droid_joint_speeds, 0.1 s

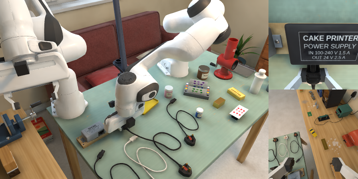R joints 8 -51 -34 161 -31 26 -174, 448 -515 370, 66 -7 -75, -13 -99 -2, 80. L joints 13 60 54 104 -56 51 -78, 336 -197 -1, -10 -1 -99, -15 99 1, 24. Camera 951 -528 735, -68 42 -60, 52 85 1

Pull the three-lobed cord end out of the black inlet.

[0.00, 0.00, 0.00, 0.00, 0.00, 0.00, 0.00, 0.00, -0.02, 0.01, -0.01, -0.04, 0.02, 0.02, -0.06, 1.00]
